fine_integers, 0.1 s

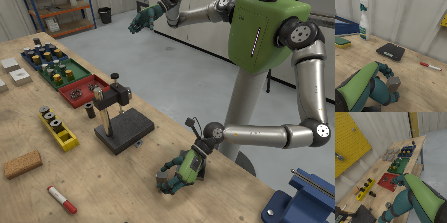R 529 -245 309, 63 57 -53, 58 -80 -17, 96, tips 15 -12 123, 21 106 124, 4 106 125, -13 107 122, -28 104 102. L 697 345 42, 66 -39 -64, -51 -86 -1, 47, tips 15 -17 124, 23 -79 125, 6 -79 125, -10 -40 65, -21 -39 59. Camera 846 680 655, -33 -67 -66, -90 44 0
52882,-24549,30893,-23311,-6378,-11921,9600,1492,-1202,12307,2112,10563,12425,394,10632,12533,-1256,10667,12163,-2813,10436,10223,69733,34510,4229,25695,-7092,12049,4672,1536,-1713,12424,2341,-7859,12538,595,-7911,12507,-981,-4044,6544,-2149,-3891,5910

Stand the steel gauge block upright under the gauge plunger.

52865,-24536,30914,-23301,-6380,-11926,9600,1492,-1200,12307,2112,10562,12425,393,10631,12533,-1256,10666,12164,-2813,10435,10223,69746,34530,4234,25701,-7087,12063,4163,1536,-2013,12424,2366,-7539,12560,595,-7611,12507,-981,-4044,6644,-2044,-3889,5957
